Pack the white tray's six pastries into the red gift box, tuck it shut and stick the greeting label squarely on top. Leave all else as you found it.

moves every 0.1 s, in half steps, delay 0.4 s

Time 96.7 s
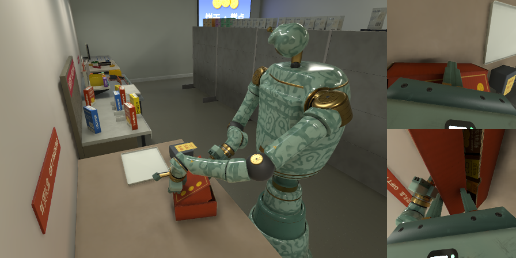C524 R511653468429559462561579510036e559638558 L473670463472588538493459591000e553605413

R517508503505500467500
R519512503505500467513
R519522503504500475500
R516532501503500483500
R512536502
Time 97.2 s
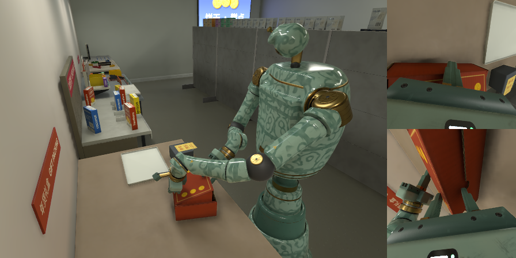C524 R514658469438569463570570512055e560639558 L473670463472588538493459591000e553605413

R510536502 L500498500
R506532501 L498492498
R504528501 L496486499
R502522502 L492474499
R500516502 L490464500
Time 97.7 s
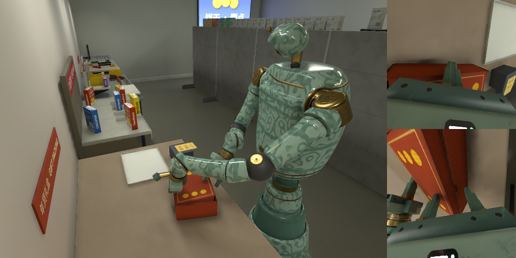C524 R518665469450579465581558514060e562640556 L474670463472588538493459591000e553606413

R500508500 L490458498
L490462498
L490472498
L494482499
hold
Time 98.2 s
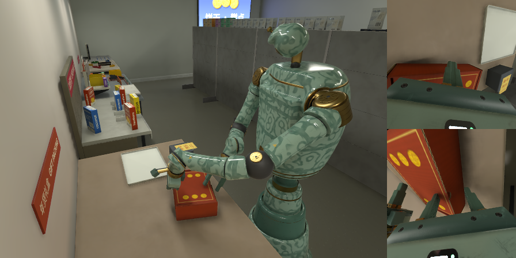C524 R518671469449579465580558514061e563640557 L472664462472588538493459591000e552603412

hold
hold
R504494501500500500500 L507498493499502504500
R509478505501500504500 L516496485498504510500
R514452514500500510500 L530492471497510521500
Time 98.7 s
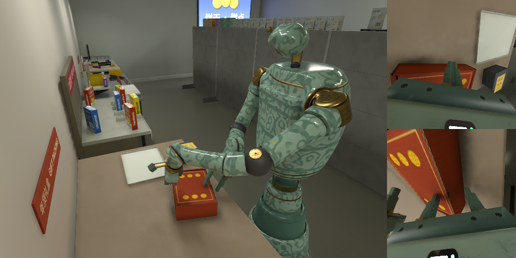C524 R518671469449578465580558513061e563640557 L470659462472588538493459591000e550600412

R517434532499500516500e512502526 L542488461498514529500
R508440562497502521500e507498560 L550488456497514533500
R496458588497502523500 L550488456497514535500
R486474603500500524500 L548488456497516535500
R484478608500500524500 L548486456497516535500
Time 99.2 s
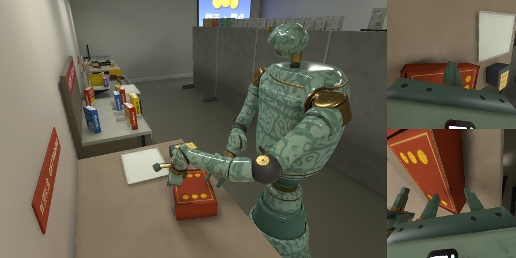C524 R520664472445576465577562513060e565641558 L474658458465586538501460592000e555602404

R485478610499500522500 L550486456497516533500
R484478608497500523500e505444623 L548488460497514531500
R483482608497500523500e509432620 L536490470498512525500
R483488610499502522494e516422613 L523494480499508516500
R481494610499502522500 L511496490
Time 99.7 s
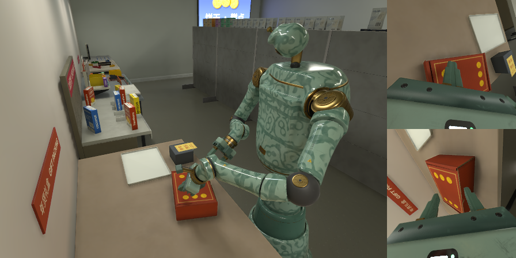C524 R518655495431562464563577512060e566637582 L487654446445573541525467591000e574605384

R481502608499500522490
R480506606499500522500
R480508606497500521494
R481510608497500521500
R481510608499500522495
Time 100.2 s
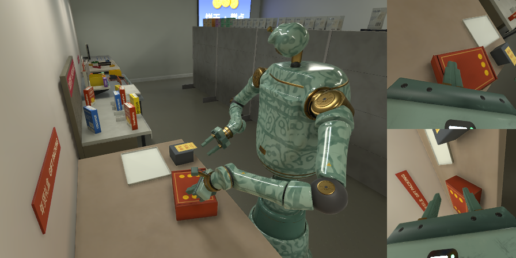C524 R514651524419547463546588510048e570619612 L494652440438564544537474589000e587604376

R480510602499502522500
R482508592499502520500
R488504567500500514500
R492502540499500508500
R497500517
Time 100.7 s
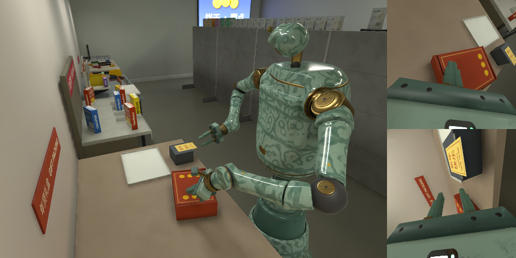C524 R508653551412529462528596509038e576598628 L494653440438564544537474589000e587604376

hold
hold
hold
hold
R498510498
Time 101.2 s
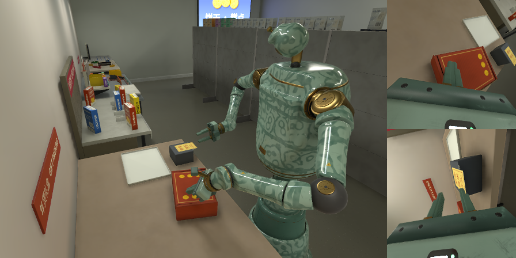C524 R506654564410521462519598508038e577592631 L494653440438564544537474589000e587604376

R493522497500500500497e495520493
R487534496
R479538493500502500494
R474530490
R472514488500500500497
R476504492
